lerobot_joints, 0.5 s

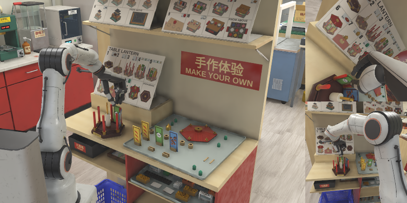R joints -8 17 92 -55 61 32, 693 -22 149, -13 -22 -97, 90 -44 -2, 13, tips 21 49 177, 34 83 178, 9 84 178, -14 57 94, -30 56 85. Torso joints 453. Base. Camera -814 -572 831, 90 21 -39, 22 -97 0
{"j1.pos": -7.9, "j2.pos": 17.2, "j3.pos": 92.2, "j4.pos": -55.3, "j5.pos": 61.3, "j6.pos": 31.5, "grip.pos": 9, "thumb_x.pos": 20.8, "thumb_y.pos": 49.2, "thumb_z.pos": 176.9, "index_x.pos": 33.8, "index_y.pos": 83.2, "index_z.pos": 177.9, "middle_x.pos": 8.8, "middle_y.pos": 83.6, "middle_z.pos": 177.8, "ring_x.pos": -13.8, "ring_y.pos": 57.1, "ring_z.pos": 94.0, "little_x.pos": -30.3, "little_y.pos": 55.7, "little_z.pos": 84.7, "t1.pos": 453.1, "forward.pos": 0.0, "left.pos": 0.0, "turn_left.pos": 0.0}

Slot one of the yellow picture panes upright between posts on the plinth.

{"j1.pos": -2.4, "j2.pos": 6.1, "j3.pos": 104.6, "j4.pos": -53.6, "j5.pos": 56.2, "j6.pos": 29.3, "grip.pos": 11, "thumb_x.pos": 20.8, "thumb_y.pos": 48.2, "thumb_z.pos": 176.9, "index_x.pos": 33.8, "index_y.pos": 84.2, "index_z.pos": 177.9, "middle_x.pos": 8.8, "middle_y.pos": 84.6, "middle_z.pos": 177.8, "ring_x.pos": -13.9, "ring_y.pos": 57.2, "ring_z.pos": 93.9, "little_x.pos": -30.1, "little_y.pos": 55.8, "little_z.pos": 85.0, "t1.pos": 453.1, "forward.pos": -0.1, "left.pos": -0.1, "turn_left.pos": 0.0}
